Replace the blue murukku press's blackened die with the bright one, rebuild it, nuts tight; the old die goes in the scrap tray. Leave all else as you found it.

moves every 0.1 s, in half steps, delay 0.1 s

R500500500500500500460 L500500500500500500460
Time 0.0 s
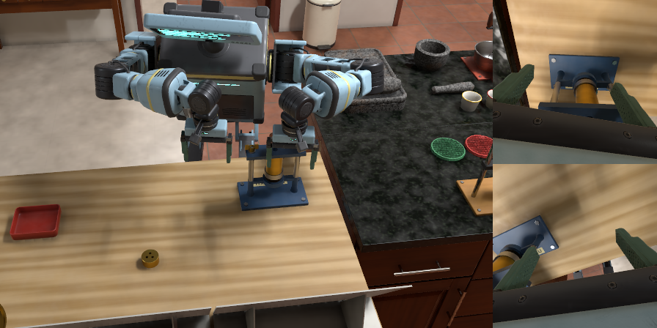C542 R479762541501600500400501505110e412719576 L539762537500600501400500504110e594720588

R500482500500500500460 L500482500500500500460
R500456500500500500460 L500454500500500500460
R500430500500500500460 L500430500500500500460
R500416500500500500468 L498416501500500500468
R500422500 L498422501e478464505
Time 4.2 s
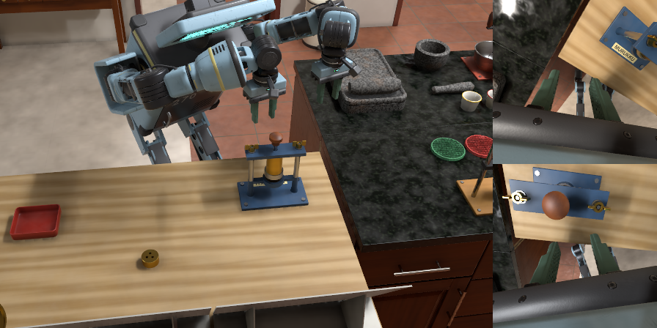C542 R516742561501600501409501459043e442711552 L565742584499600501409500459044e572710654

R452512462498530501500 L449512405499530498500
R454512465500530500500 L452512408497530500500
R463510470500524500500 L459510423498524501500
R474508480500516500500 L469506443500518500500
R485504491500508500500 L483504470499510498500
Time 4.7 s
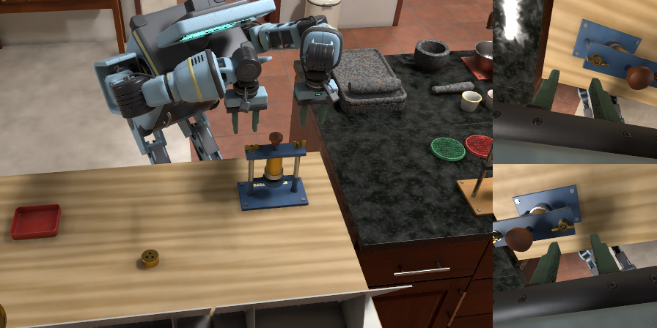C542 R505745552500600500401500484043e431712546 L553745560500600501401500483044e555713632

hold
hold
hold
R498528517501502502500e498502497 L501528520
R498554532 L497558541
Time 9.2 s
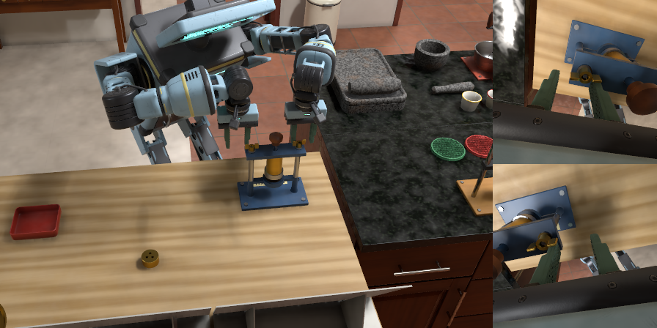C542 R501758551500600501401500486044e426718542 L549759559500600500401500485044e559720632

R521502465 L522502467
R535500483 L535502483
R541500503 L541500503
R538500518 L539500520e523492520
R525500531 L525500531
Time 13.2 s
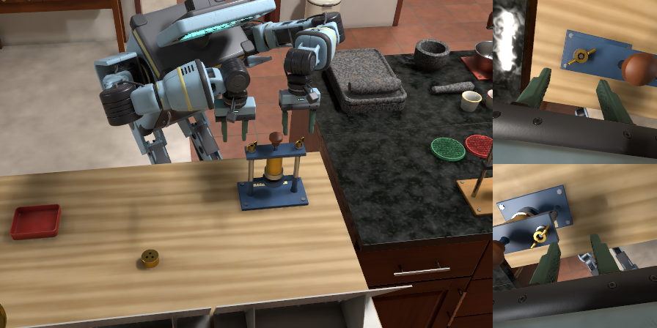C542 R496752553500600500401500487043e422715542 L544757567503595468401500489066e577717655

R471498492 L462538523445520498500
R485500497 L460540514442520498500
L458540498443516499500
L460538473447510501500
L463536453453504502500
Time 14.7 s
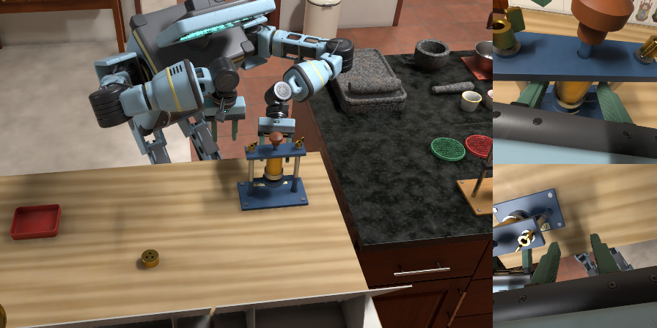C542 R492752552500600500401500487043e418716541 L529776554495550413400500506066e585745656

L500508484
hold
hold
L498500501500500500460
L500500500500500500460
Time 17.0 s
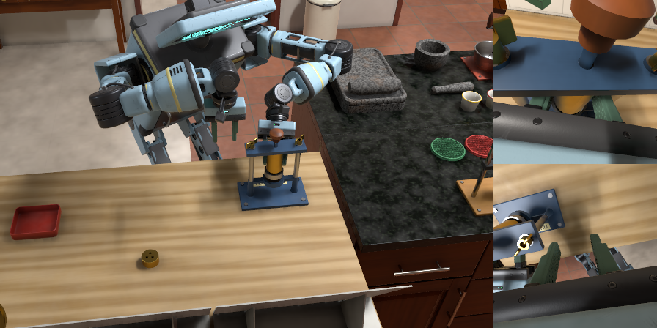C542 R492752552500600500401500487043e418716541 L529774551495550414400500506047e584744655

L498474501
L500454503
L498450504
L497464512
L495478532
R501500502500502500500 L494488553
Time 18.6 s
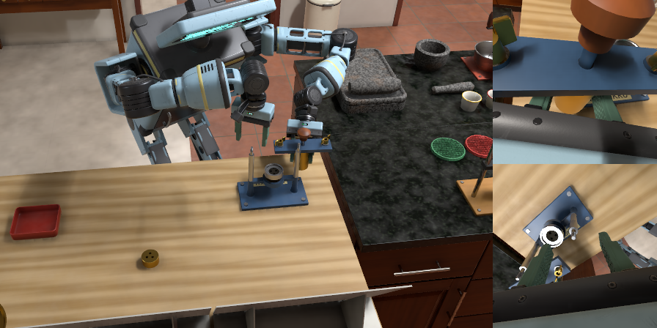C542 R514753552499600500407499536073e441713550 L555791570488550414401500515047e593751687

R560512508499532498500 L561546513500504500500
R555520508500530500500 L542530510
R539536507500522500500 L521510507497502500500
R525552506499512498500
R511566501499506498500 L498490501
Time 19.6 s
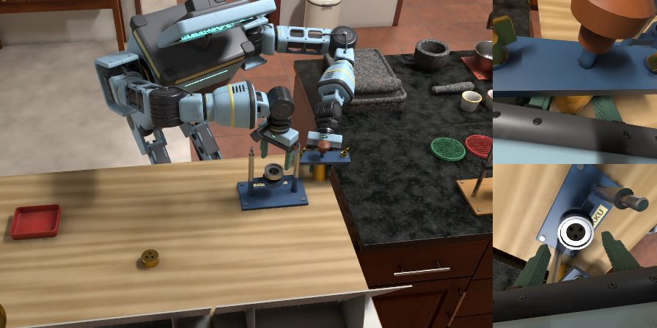C542 R530777554499600500420499561073e453725551 L567802572484550415402500518047e593751690

hold
hold
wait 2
R497498502
Re497490502
hold
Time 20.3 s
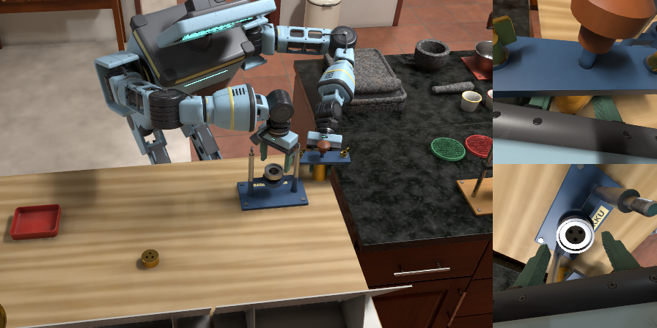C542 R529778554499600500420499561073e453724551 L567802572484550415402500518047e593751690

R498496501
hold
hold
R497518500
R497534500
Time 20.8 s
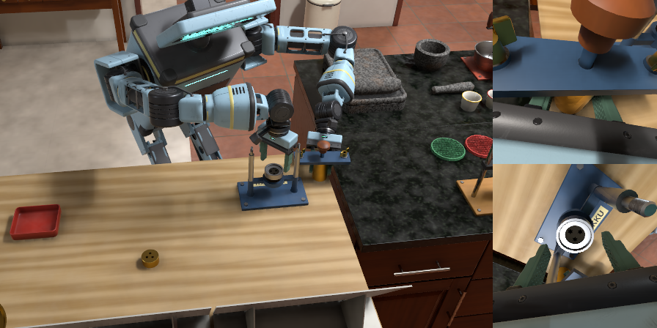C542 R529779554500600500420499560073e452724551 L567802572484550415402500518047e593751690

R499538498
R500530500
R498518501
hold
hold
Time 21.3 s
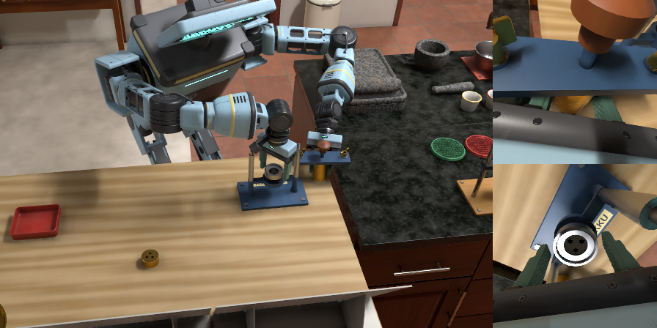C542 R529786554499600500420499561073e453727550 L567802572484550415402500518047e593751690

R498498501500500500460
R498498501500500500460
R498498501500500500460
R498500501500500500460
R498494501500500500490
R498470501500500500490
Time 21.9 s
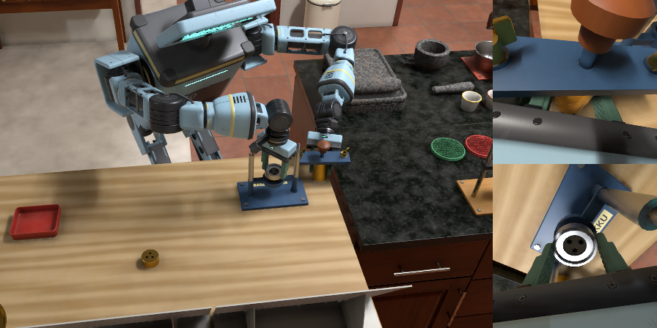C542 R529786554499600500420499561057e452727550 L567802572484550415402500518047e593751690

R498444507500500500490
R492442529
R483458552
R475480571
R470504581
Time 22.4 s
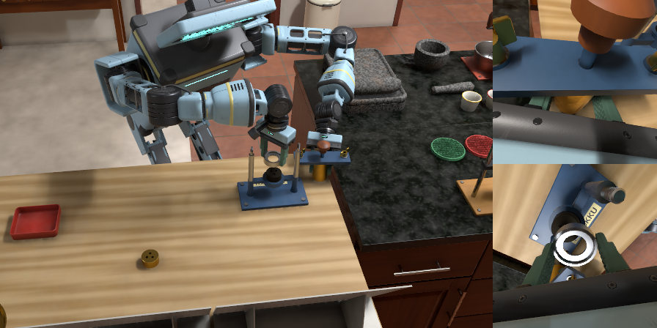C542 R527774561499600500420499560057e450721551 L567802572484550415402500518047e593751690

R465530574
R463550560e487504490
R462568548502500499500e486514486
R463578540e490524485
R468586531e496532485
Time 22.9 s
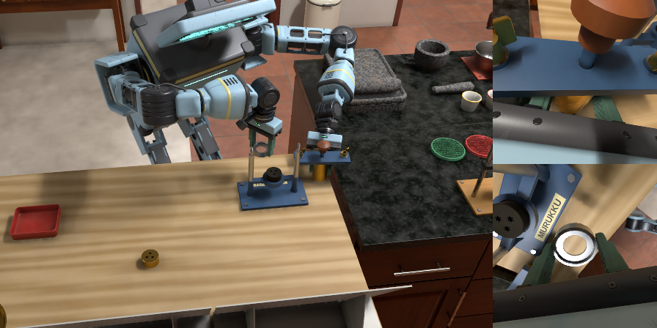C542 R518787578500600500420500561057e447723548 L567802572484550415402500518047e593751690

R478584520e504536489
R488570510e508532494
R494554505
R498538501
R498526501
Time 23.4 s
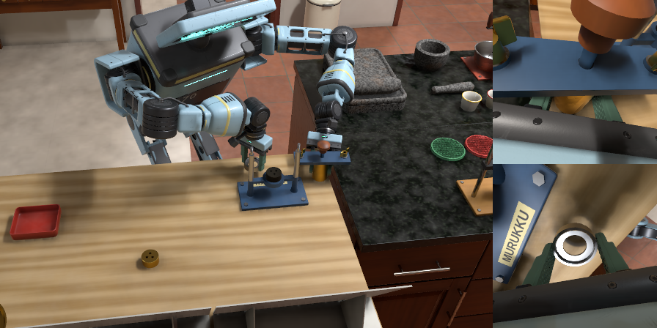C542 R514806582500600500420500561057e449731547 L567802572484550415402500518047e593751690

R500512500
hold
hold
hold
R498500501500500500516
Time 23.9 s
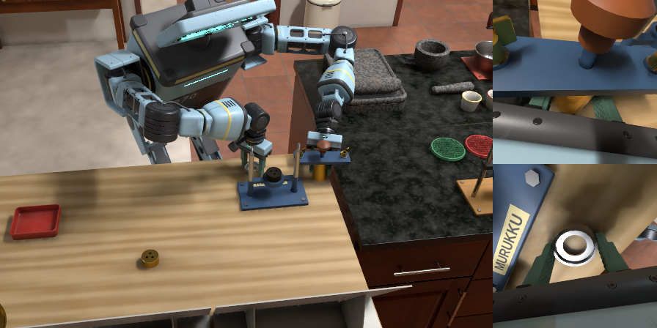C542 R514809582500600500420500561057e449732547 L567802572484550415402500518047e593751690

hold
hold
hold
R498480501
R500448500
R506420495500500500492
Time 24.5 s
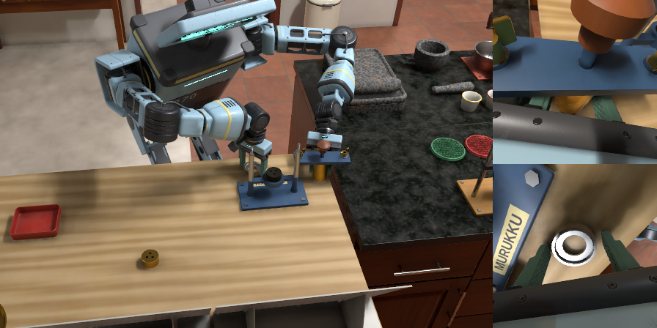C542 R514806582500600500420500560073e448730547 L567802572484550415402500518047e593751690

R516406485
R527404473e500456516
R537406466
R539418456
R537438440
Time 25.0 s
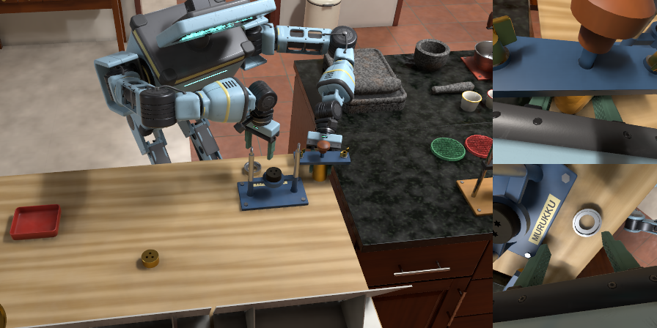C542 R521781575500600501420499560073e448720550 L567802572484550415402500518047e593751690

R534460421
R532482408
R524506422
R514528453
R506532482
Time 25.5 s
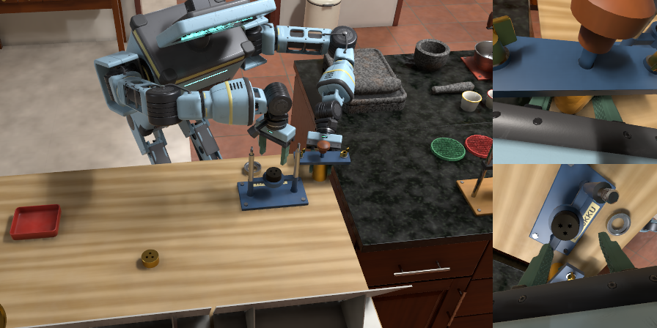C542 R529776555499600501420499561065e452724551 L567802572484550415402500518047e593751690

R501516494
hold
hold
hold
R500520503
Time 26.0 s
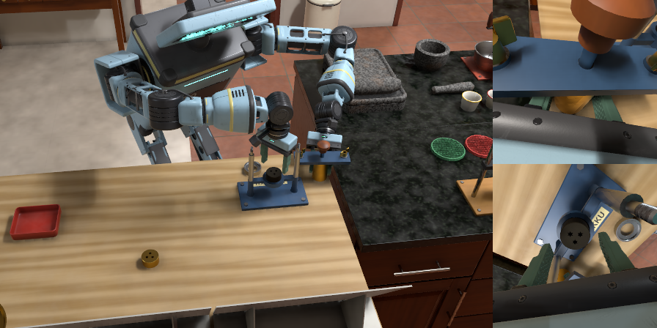C542 R529779554499600501420499560065e452725551 L567802572484550415402500518047e593751690

R500540503
R498546501
R497538500
R498522501e496504498
R498506501
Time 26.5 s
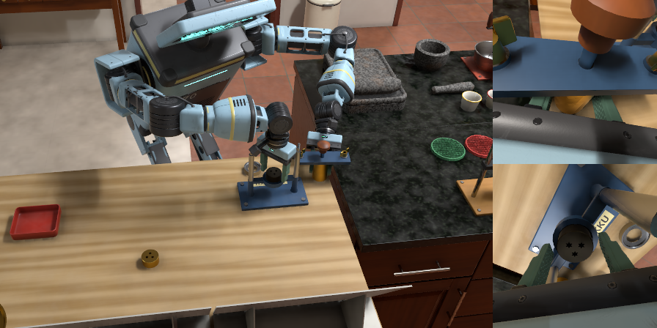C542 R529789554499600501420499560065e452729550 L567802572484550415402500518047e593751690

hold
hold
R498498501500500500460
R498498501500500500460
R500498500500500500460
R500498500499500498460
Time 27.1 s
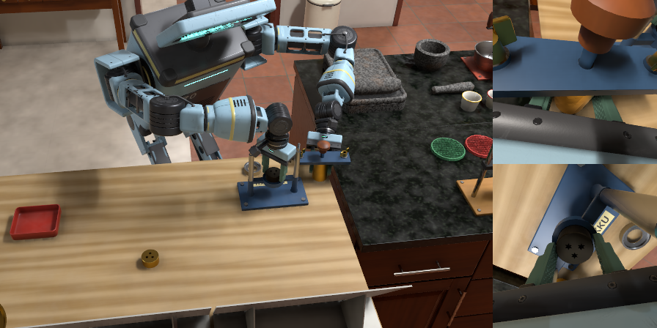C542 R529789554499600501420499560047e453729550 L567802572484550415402500518047e593751690

R500498500499500498490
R500498500500500500490
R500480500500500500490
R500446500
R494426515
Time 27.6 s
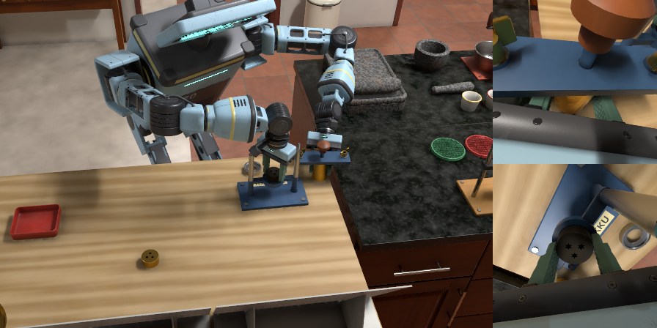C542 R529786554500600501420499560047e452727550 L567802572484550415402500518047e593751690

R487430541
R476454563
R464480577
R444498565e463476489
R424500530
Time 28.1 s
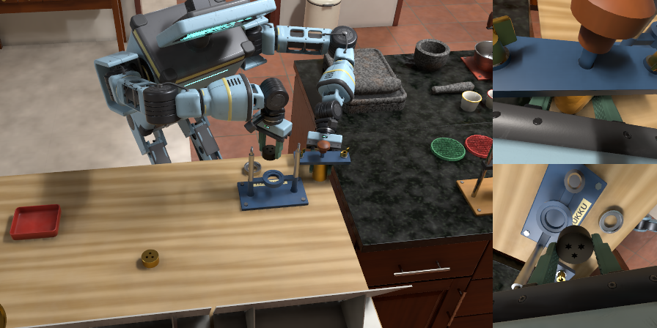C542 R523775568500600500420500560047e447719550 L567802572484550415402500518047e593751690

R408502497
R397504477
R390506468 L498494501500500500500
R390504465e391504472
R391504467e393506481
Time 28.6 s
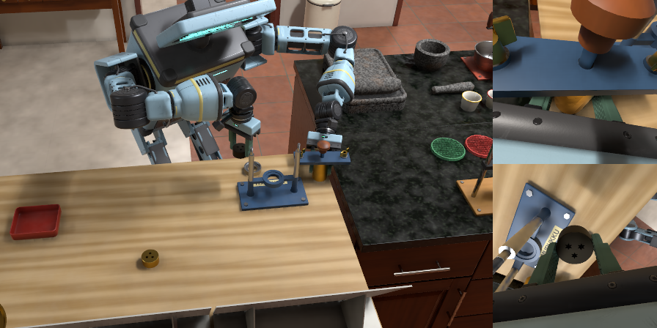C542 R497776565500600500420500560047e421719541 L567802572484550415402500518047e593750690

R391504467e389514486
R391506467e387520493
R391504467e386522502
R391504467e387528509
R391504467e386534517
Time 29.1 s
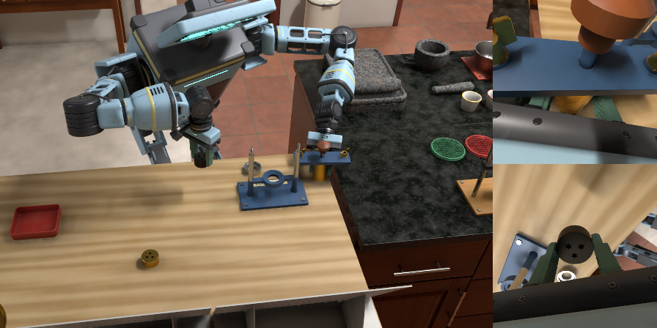C542 R469778556500600500420500560047e390724539 L567802572484550415402500518047e593750690

R391506467e388538526
R391506467e389542535
R393504465e396544542
R394506467
R394504467
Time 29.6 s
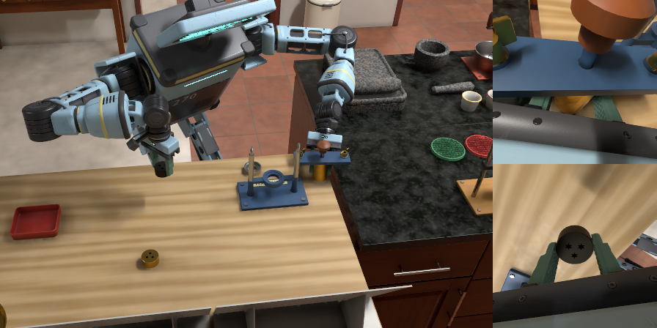C542 R440780546500600500420500560047e361736549 L567802572484550415402500518047e593750690

R391504467
R391506467
R393506465
R392504464
R390504465e452534564
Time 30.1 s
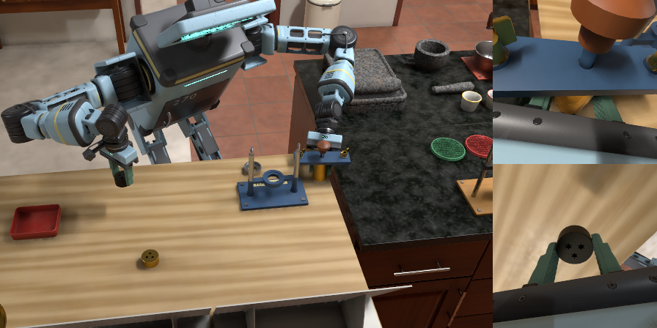C542 R411782537500600500420500560047e341751566 L567802572484550415402500518047e593750690

R390506465e456522566 Le501496504
R391506467e462508561
R391506467e470500555
R392504464e474486554 Le500498503
R390506465e480472549
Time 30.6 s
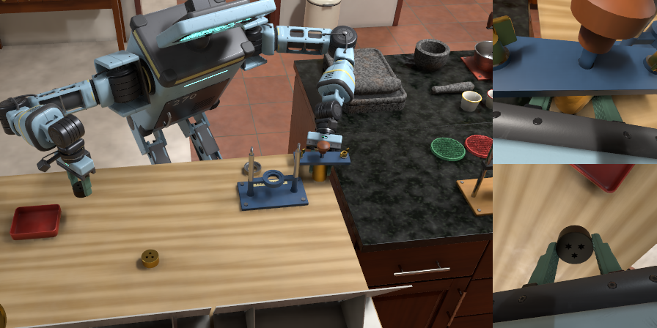C542 R382784528500600501420500561047e332753583 L567802572484550415402500518047e593750690

R391506467e484464541
R395508468e488474533
R403516468e493482521
R427532476e496492514
R461546490e498502507
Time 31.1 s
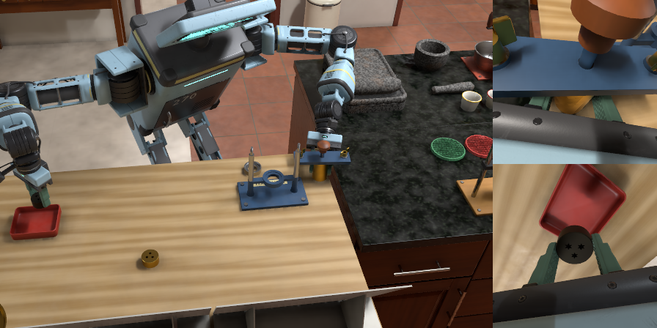C542 R355788520500600500420500561047e328747591 L567802572484550415402500518047e593750690

R488540497
R497520500500500500500
hold
R498498501
hold
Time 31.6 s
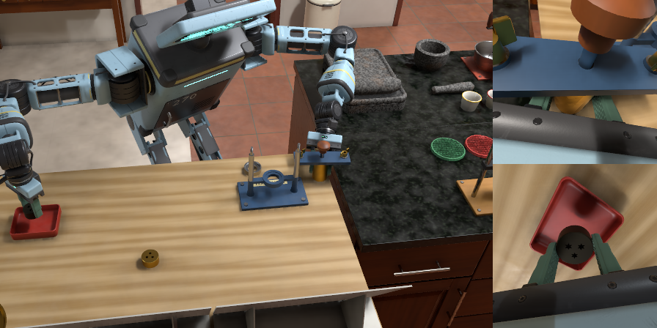C542 R353795519500600500420499561047e328747591 L567802572484550415402500518047e593750690

hold
R500520500
R503540500
R503544500
R501536502
R501528502 L500492503
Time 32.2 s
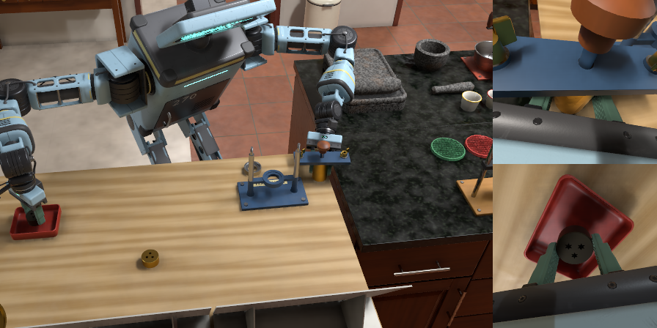C542 R353804519499600501420499560047e328747591 L567802572484550415402500518047e593750690

R500518500
R498508501
R498502501500500500519
hold
hold
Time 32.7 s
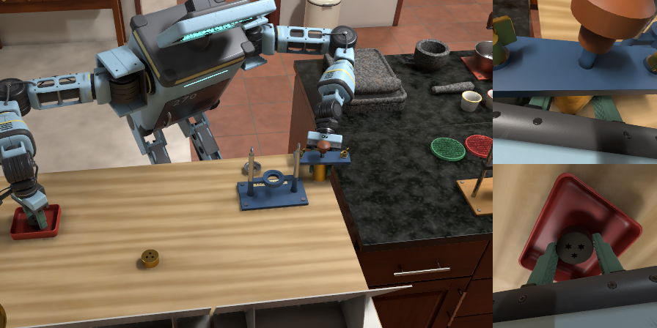C542 R353806519499600501420499560064e328747591 L567802572484550415402500518047e593750690

hold
hold
hold
R498468501e498506504
R502436499e500502500
R518428493e504502486
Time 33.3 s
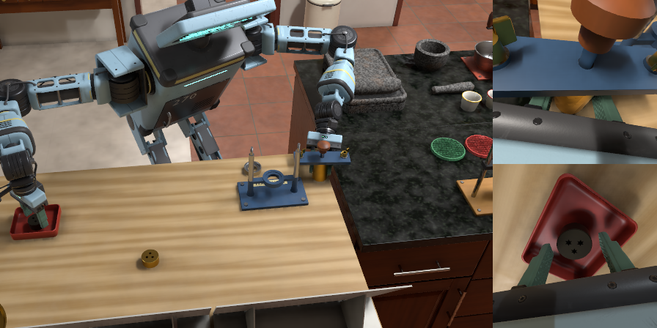C542 R353800519500600500420500561066e328747591 L567802572484550415402500518047e593750690

R540442486
R567464475
R586486470
R596494467
R598496465
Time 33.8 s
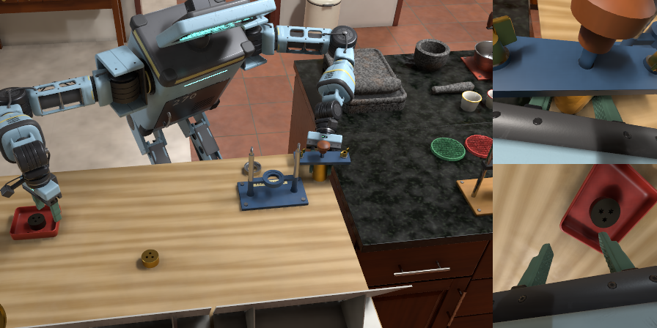C542 R372791512499600501420499561066e334747577 L567802572484550415402500518047e593750690

R598496465
R597496464
R597496464
R599496464
R598496465
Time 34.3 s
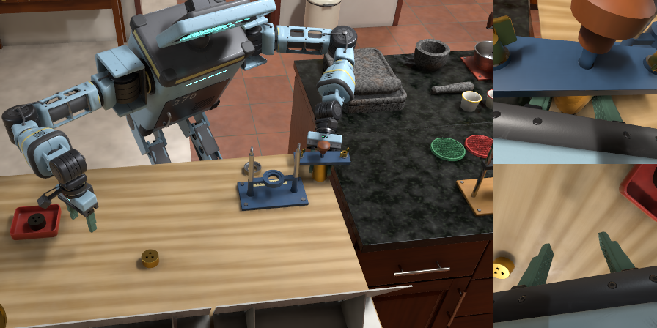C542 R400790502499600501420499561066e349749557 L567802572484550415402500518047e593750690

R597494464e569502439
R597494464e575494443
R598494465e580494446
R598496465e587502451
R595498465e589504457
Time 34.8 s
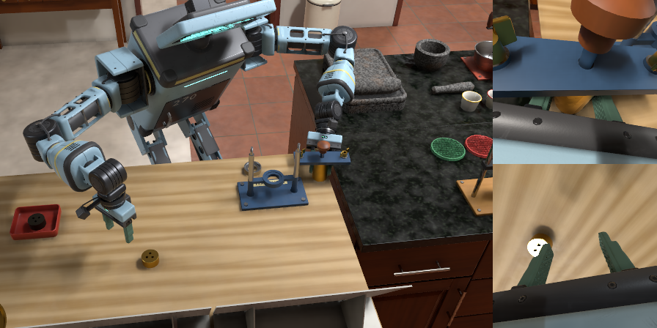C542 R427789492499600501420499561066e371749542 L567802572484550415402500518047e593751690

R585512468e577500469
R565528476
R538540487497500500500
R510548497
R498532501
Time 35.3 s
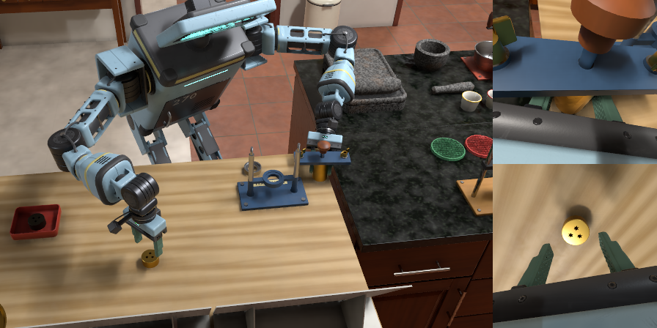C542 R441797486499600501420499561066e384751537 L567802572484550415402500518047e593750690

hold
hold
hold
hold
R498520501
R498540501
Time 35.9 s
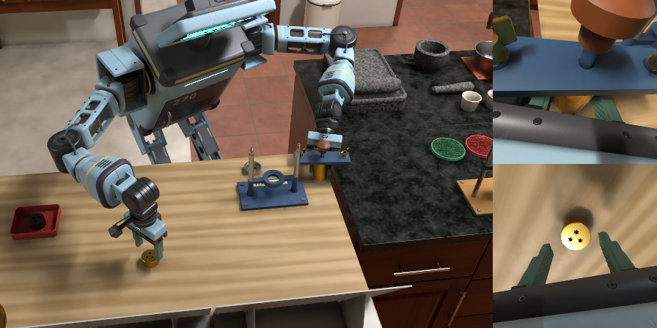C542 R441800487499600500420499561066e384753537 L567802572484550415402500518047e593750690

R498546501
R498536501
R498522504
hold
hold
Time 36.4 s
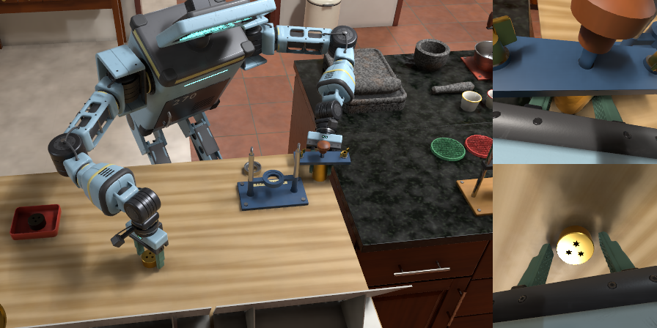C542 R441808487499600500420499561066e383756537 L567802572484550415402500518047e593750690

R500498500
R500498500500500500460
R498498501500500500460
R498500501500500500460
R498500501500500500460
R500500500500500500490
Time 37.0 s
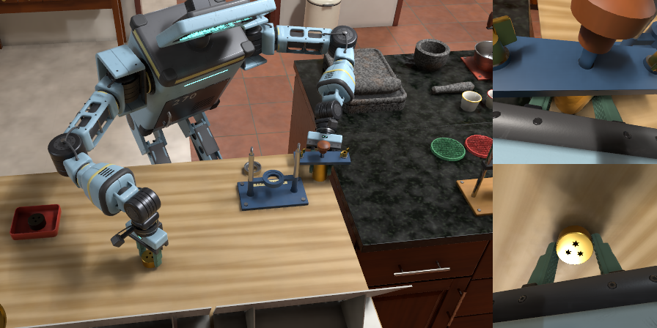C542 R441808487499600500420499561047e383756537 L567802572484550415402500518047e593750690

R500500500500500500490
R500482500500500500490
R501450502
R516430510
R541434526
R567450539
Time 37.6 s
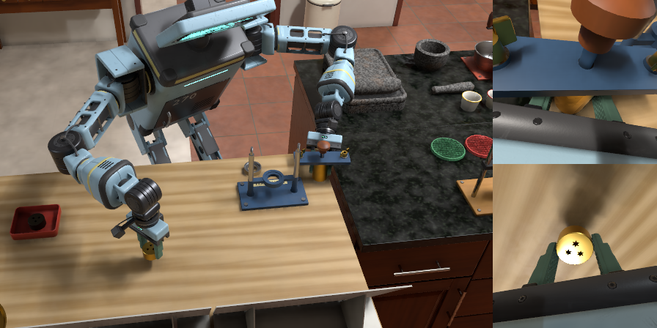C542 R445797489499600501420499561047e386752536 L567802572484550415402500518047e593750690

R582466545
R590474548
R591474553e561486490
R590472551e559482494
R590472551499500498500
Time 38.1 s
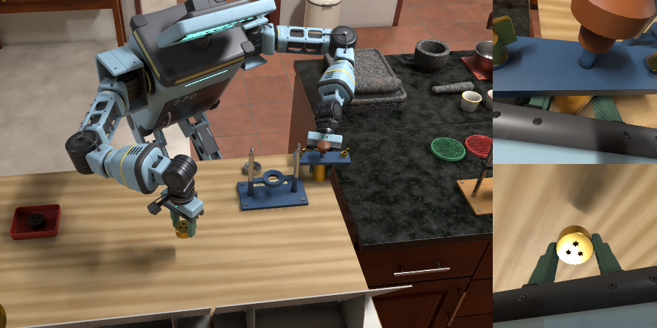C542 R469789502499600500420499561047e401749534 L567802572484550415402500518047e593750690

R590472551
R590474551
R591474550
R591474550
R590474551
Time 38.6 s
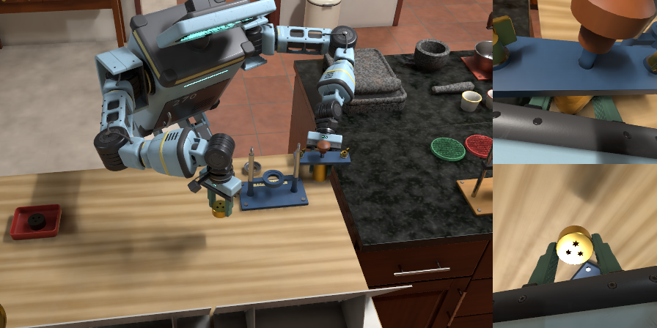C542 R495783515499600500420499561047e422745535 L567802572484550415402500518047e593750690

R590474551
R590472551
R590474551
R585476552
R579476557
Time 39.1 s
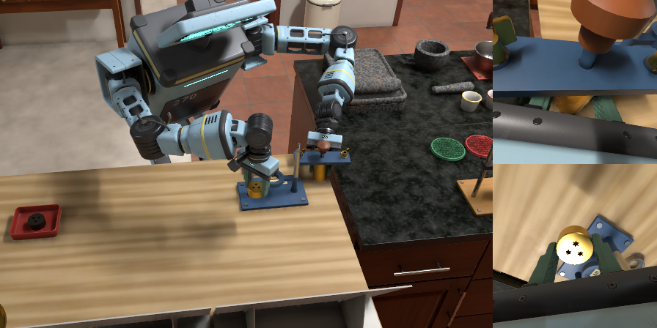C542 R519777529499600501420499561047e446740543 L567802572484550415402500518047e593750690

R562480568
R538486582e529482520
R516498587e508486507
R503512584e500496500
R499530562e500512497
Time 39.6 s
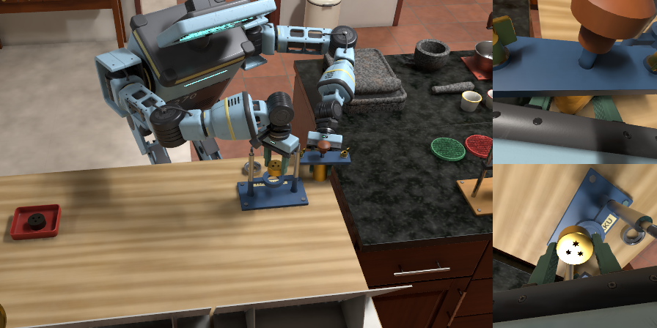C542 R529776550500600500420500561047e454737549 L567802572484550415402500518047e593750690

R498542530e492524493
R498540507e492522493
R497518500
hold
hold
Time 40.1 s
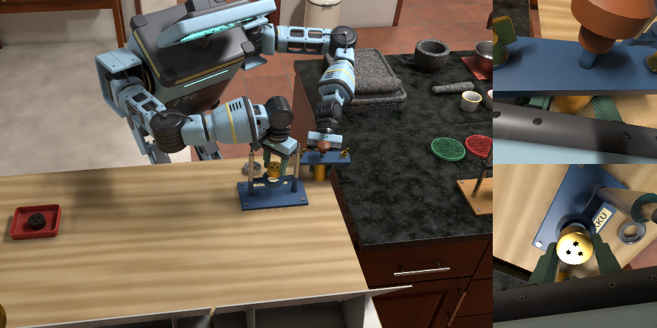C542 R529783554500600500420499561047e454741548 L567802572484550415402500518047e593750690

hold
hold
R497508500
R497520500
R498520501
R498512501
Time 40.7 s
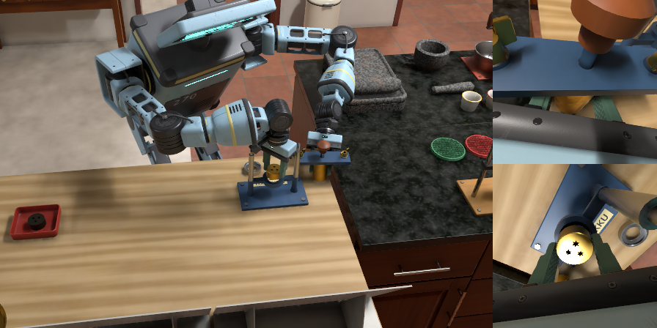C542 R529787554500600500420499561047e453743547 L567802572484550415402500518047e593750690

R498510501
R498510501
R498506501
hold
hold
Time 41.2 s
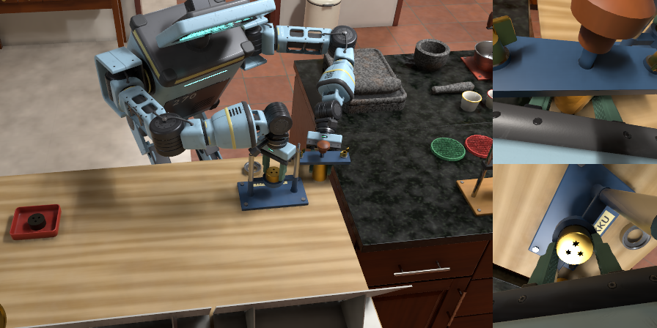C542 R529789554500600500420499561047e453744547 L567802572484550415402500518047e593750690

hold
R498496501500500500500
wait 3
R498500501500500500519
hold
hold
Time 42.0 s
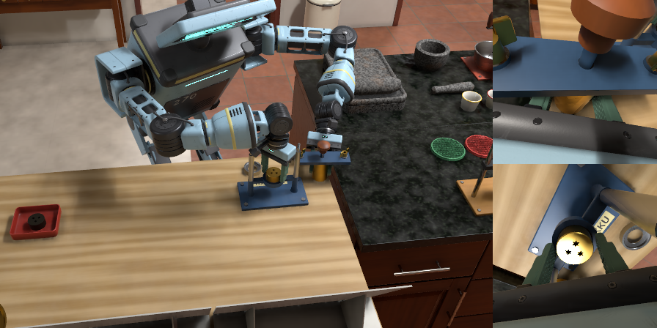C542 R529789554499600501420499561066e453744547 L567802572484550415402500518047e593750690

hold
R500496500500500500508
R500470500499500498500
R500438503
R493428521
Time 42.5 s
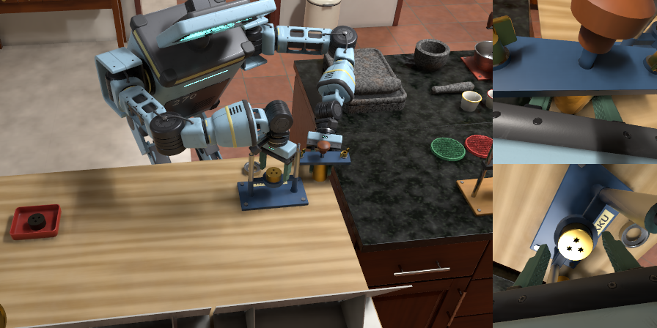C542 R529783554500600500420500561074e454741548 L567802572484550415402500518047e593750690

R487440544e495460504 Le500500503
R477468570e487462500
R467498587e486478496
R461530585
R456552573
